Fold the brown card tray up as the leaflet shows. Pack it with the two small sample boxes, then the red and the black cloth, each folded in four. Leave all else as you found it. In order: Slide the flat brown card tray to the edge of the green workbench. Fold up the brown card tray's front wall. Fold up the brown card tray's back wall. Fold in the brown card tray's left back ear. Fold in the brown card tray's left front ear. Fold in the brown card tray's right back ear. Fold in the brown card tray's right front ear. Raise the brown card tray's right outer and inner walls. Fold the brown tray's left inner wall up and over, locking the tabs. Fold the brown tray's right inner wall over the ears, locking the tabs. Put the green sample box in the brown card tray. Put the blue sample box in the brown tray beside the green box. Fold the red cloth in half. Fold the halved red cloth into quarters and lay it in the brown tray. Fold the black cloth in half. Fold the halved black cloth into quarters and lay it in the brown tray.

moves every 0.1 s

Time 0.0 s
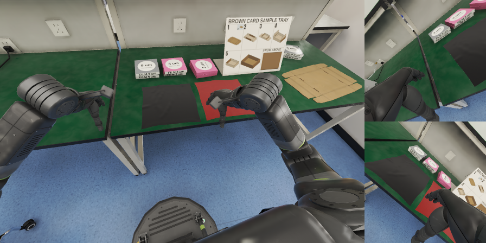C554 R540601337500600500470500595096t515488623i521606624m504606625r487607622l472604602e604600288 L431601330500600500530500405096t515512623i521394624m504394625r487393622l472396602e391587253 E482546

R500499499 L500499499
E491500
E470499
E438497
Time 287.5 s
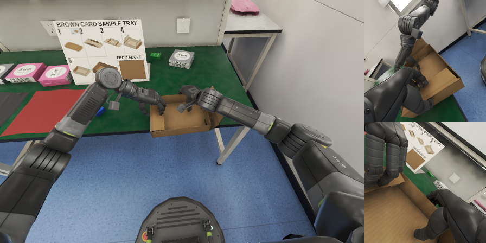C554 R507623370486595528458469585078t514501624i521595626m504594625r488595622l472595607e593589297 L473617347508600503402509484039t515480625i521426625m504426625r488430622l473428609e409592281 E494546

Rt501498500i501498500
R500510499t502497500
hold
Rt502497500
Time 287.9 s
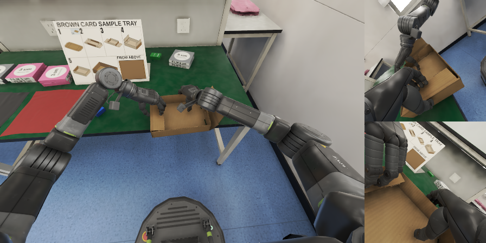C554 R507623371487595527458470586078t514501624i521595625m504594625r488595622l472595607e593588298 L473617347508600503402509484039t515480625i521426625m504426625r488430622l473428609e409592281 E494546

Ri500498500
R501509498t503496501 Lt500499500
hold
Rt503496500
Rt503495499
Rt502498500i500497500m500499500r500495500l500496502
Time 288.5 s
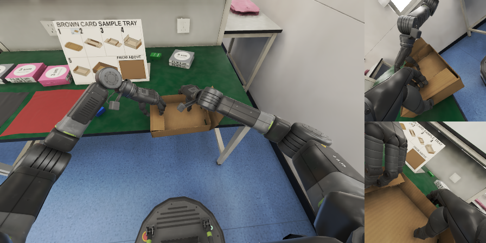C554 R507623371487595527458470586077t514501625i521594625m504594625r488595622l472595607e593588298 L473617347509600503402509484039t515480625i521426625m504426625r488430622l473428609e409592281 E494546

Rt501503501i500495501m500498500r500493500l500495502 L500498499500500499500i500499500
Rt501505501i500495501 L499497499500500498500t500501499m500499500r500497500l500497500
Rt501504500 L499496499501500497500t500502500i500498500m500498501r500494500l500494500
Rt501504500m500499500r499498500l500499500 L499496500501500497500r500494500l500494500
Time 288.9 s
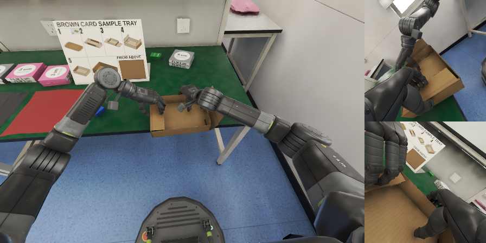C554 R507623370487595527458470586075t514502625i521592626m504592625r488589622l472590609e593588298 L473616347511599503402511484041t515481624i521425625m504425625r488427622l473425609e409593280 E494546

Ri500496500m500499500 L499496500501500496500
Rm500498500l500499500 L499496500500500496500m500498500
Rt502501500i500497500m500499500r500499500 L499496499500500497500
Rt502500500i500498500 L499496499500500497500
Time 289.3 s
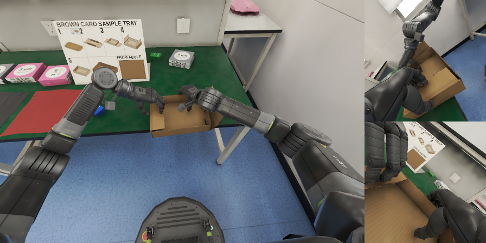C554 R507623370487595527458470586074t514502625i521591625m504591625r487587622l472589609e593588298 L472614347516599504403516485043t515482625i521424625m504424625r488424622l473422609e408594280 E494546

Rt502499500i500499500m500501500 L500496499501500497500
Rt501498500
hold
R501509499m500501500
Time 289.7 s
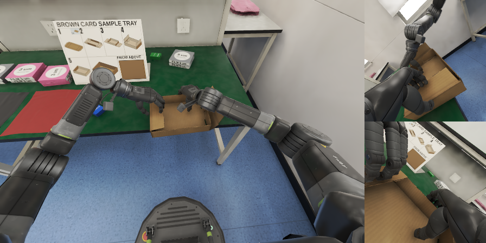C554 R507623370487595527458470586075t514502625i521591625m504591625r487587622l472589609e593588297 L472614347519598505403519485043t515482625i521424625m504423625r488424622l473422609e408594279 E494546

Rt501497500 Li499500500m500501500
Ri500500501
hold
Ri500499500 L500500500i500500501
hold
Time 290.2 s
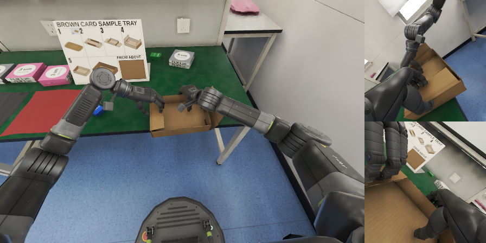C554 R507623371487595527458470586076t514501625i521592626m504592625r487587622l472589609e593588298 L472614347519598505403519485043t515482625i521424626m504424625r488424622l473422609e408594279 E494546

hold
L500500500499500501500
L500501500t500499500i500501500m500501500r500501500l500501500
L500503500499500501500
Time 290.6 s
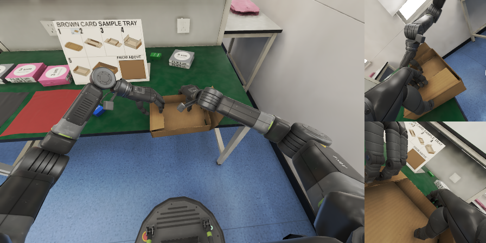C554 R507623371487595527458470586075t514501625i521591625m504592625r487587622l472589609e593588298 L472614347518598504403518485042t515482625i521424626m504425625r488424622l473422609e408594279 E494546

L500504500499500502500i500501499
L500505500499500503500
L501504500499500504500i500502499
L501505499499500505500
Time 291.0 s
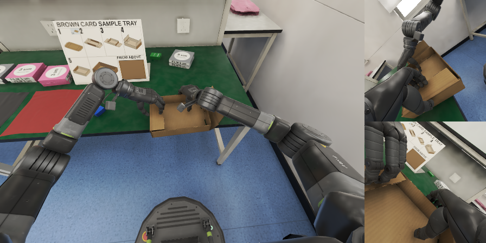C554 R507623371487595527458470586075t514501625i521592625m504592625r487587622l472589609e593588298 L472616347514599502402514484041t515482625i521426625m504425625r488424622l473423609e408593280 E494546

L501504499499500505500i500499500m500499500r500501500
L501505499499500506500t500495499i500501500m500501500
L502505500499500506500t500490498i500503500m500502500l500501500
L502505500499500507500t501486497i500506499m500504499
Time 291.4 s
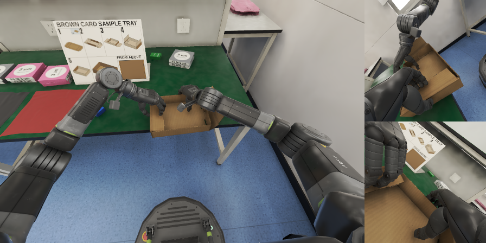C554 R507623371487595527458470586075t514501625i521591625m504592625r487587622l472589609e593588298 L472618347507600501401507484037t515478624i521427625m504425625r488425622l473423609e409592281 E494546

L501504500499500507500t501485497i500507499r500505500l500505500
L501505499499500508500t501484497i500507499m500504500
L501506499499500507500t501482496i500509499m500504500
L501507499499501507500t501482495i500509498
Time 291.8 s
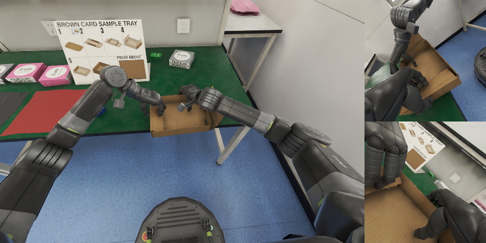C554 R507623371487595527458470586075t513501625i521592625m504592625r487587622l472589609e593588298 L472619347497600500401497484030t515474623i521430625m504427625r488430622l473428609e411590284 E494546

L501508500498501506500t501482495m500504499
L502507500498500506500t501484496
L502507499499500505500t502482495i499510498m500506499r500503500l500503500
L502506499500500505500
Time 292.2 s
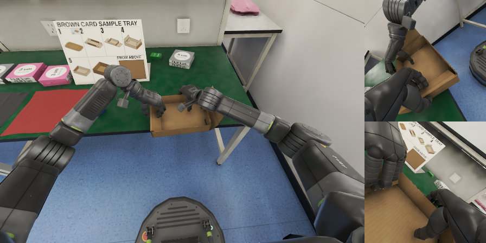C554 R507623371487595527458470586075t513501625i521592625m504592625r487587622l472589609e593588298 L471621347489599498402489484023t515471623i521433624m504431624r488432622l473429609e412589285 E494546

Li500507499l500503500
L503503500499500502500t501487497i500505499m500502500r500501500l500502500
L503503500t501490498i500502500m500500501
Lt501493499i500501500m500499500
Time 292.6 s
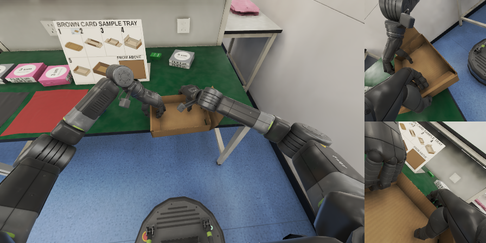C554 R507623371487595527458470586075t513501625i521592625m504592625r487587622l472589609e593588298 L471621347487599497402486484022t515471623i521435624m504432624r488433622l472432609e413589286 E494546

Lt500496500i500498501m500498501
Lt500498500i500497501m500498501
Lt500499500i500496501
Lt500499500m500499500
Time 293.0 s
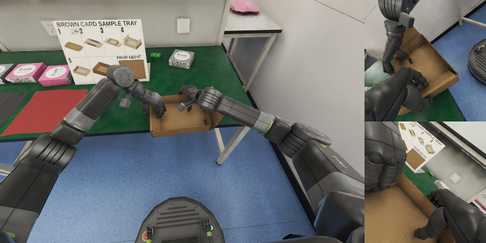C554 R507623371487595527458470586075t514501625i521592625m504592625r487587622l472589609e593588298 L471621347487599497402486484028t515474624i521431625m504430625r488433622l472432609e413589286 E494546

Lt501500500i500498500m500499500
L500501499m500499500
Lt500499500r500501500
Lt500497499
L500502499t500494499i500503500m500501500
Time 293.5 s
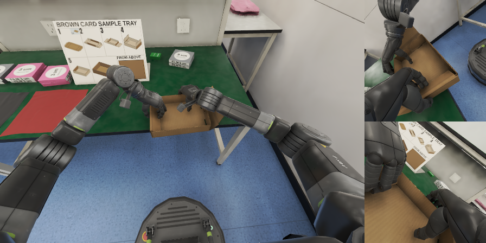C554 R507623370487595527458470586075t514501625i521592625m504592625r487587622l472589609e593588298 L471621347487599498402487485030t515475624i521430625m504429625r488433622l472432609e413589286 E494546

L500503499500500501500
L500505499500500502500t500494499m500502500l500501500
L500505499500500502500t501493499i500503500m500503500r500502499l500502500
L500505499500501502500t501492498i500503499
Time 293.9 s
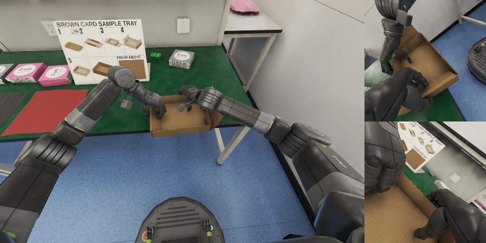C554 R507623371487595527458470586075t514501625i521592625m504592625r487587622l472589609e593588298 L471622347485599498402485484027t515473624i521433625m504431625r488434622l472433609e413589286 E494546

L500505499500501502500t501490498i500504499m500503499
L500506499499500503500t501489497i500504499l500501500
L499506499t501489498
L499505499499500502500t501488497i500503500m500501500
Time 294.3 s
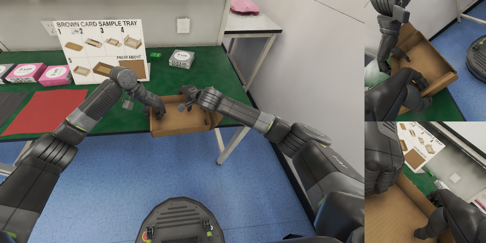C554 R507623371487595527458470586075t514501625i521592625m504592625r487587622l472589609e593588298 L471624347482598497403482485021t515471623i521435624m504433624r488435621l472434609e413589286 E494546

L499505498500500502500t501488497i500504500m500502500
L499505498t501487496i500505499l500501500
L498506498t501486496i500506499m500503500
L497506499499500501500t501485495m500504499
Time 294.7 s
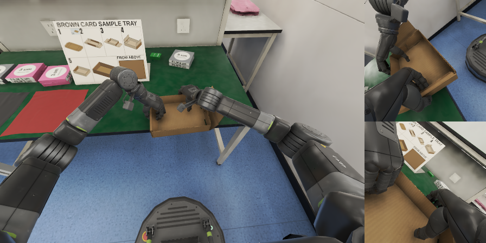C554 R507623371487595527458470586075t514502625i521592625m504592625r487587622l472589609e593588298 L470624347481598498403481485020t515470623i521436624m504434624r488435621l472435609e413589286 E494546

Lt502484495i500507498r500501500
Lt502483495
L497506498t502482494i500508498m500505499
Lt502481494r500501500
Lt502480493i500509498
hold
Lt502478492i499510497m500507498r500502499
hold
Lt503476491i500512497
L497506499
Lt503474490m501508498
Lt503473489i499513496m501508497
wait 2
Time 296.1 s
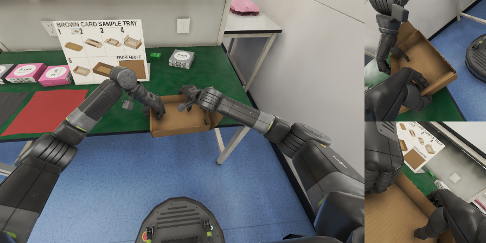C554 R507623371487595527458470586075t514502625i521592625m504592625r487587622l472589609e593588298 L470624347481598498403481485019t515468623i521436624m504433624r488436621l472435609e413589286 E494546

L497505498500500500500
L496505498500500497500
L496504498500500496500
L496503499500500496500
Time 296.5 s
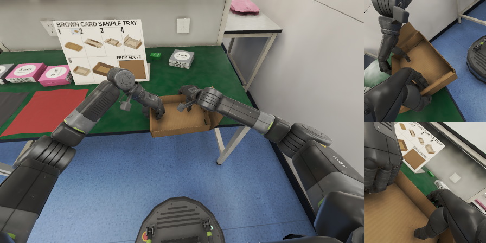C554 R507623371487595527458470586075t514502625i521592625m504592625r487587622l472589609e593588298 L470624346485599499402485485018t515467623i520435624m504433624r488436621l472435609e412590285 E494546

L496503499500500496500
L496502499500500495500t503475490i500515496m500509497
L497501499500500495500
L497501499501500495500
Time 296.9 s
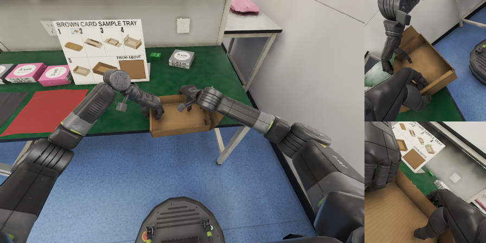C554 R507623371487595527458470586075t514501625i521592625m504592625r487587622l472589609e593588298 L470624346492600499401492485017t515466623i520434625m504433625r488435621l472435609e411591283 E494546

hold
hold
Lt503476490i500519493m500512495r500504499l500503500
hold
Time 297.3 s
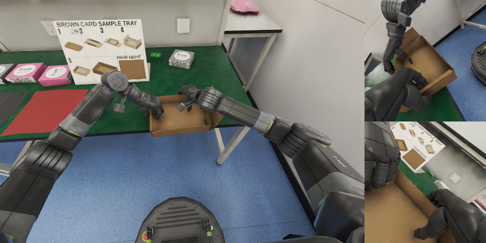C554 R507623370487595527458470586075t514501625i521592625m504592625r487587622l472589609e593588298 L470624346495600500401495485016t515465623i521434625m504434625r488435621l472436609e410592282 E494546

hold
hold
hold
R501510498
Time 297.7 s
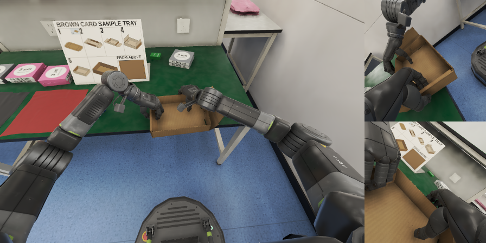C554 R507623370487595527458470586075t514501625i521592625m504592625r487587622l472589609e593588298 L470624346495600500401495485016t515466623i521435625m504434624r488436621l472438609e410592282 E494546

R501512499
R501514499
R501515498
hold
R501516499
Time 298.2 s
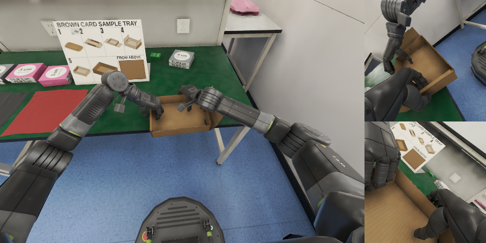C554 R507623371487595527458470586075t513502625i521592625m504592625r487587622l472589609e592588298 L469624347494600500401495485016t515466623i521435625m504434624r488436621l472438609e410592282 E494546

hold
hold
hold
L499501499t502483494i499513496m501509497
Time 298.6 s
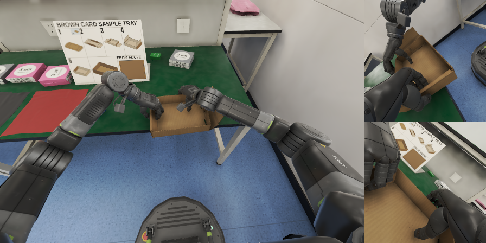C554 R507623371487595527458470586075t513501625i521592625m504592625r487587622l472589609e592588298 L469624347494600500401494485015t515465623i521435625m504435624r488436621l472438609e410592282 E494546

L500501499t501490497i499508498m500505498r500501500
Lt500497499i500503499m500501499
L501501500t500501500i501499500m500499500r500499500l500499500
L501502500499499502500m500499500r500499500
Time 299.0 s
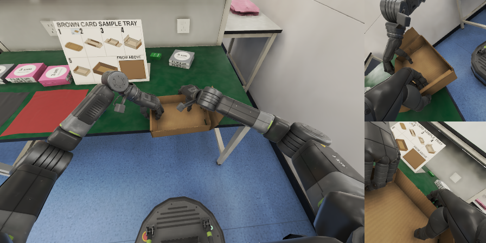C554 R507623371487596527458470586075t513501625i521592625m504592625r487587622l472589609e592588298 L470624346494600500401494485018t515467623i521434625m504434624r487436621l472438609e410592283 E494546

L502502500498499504500m500499500
L502503500498500505500
L502502501499500505500
L502503501499500505500
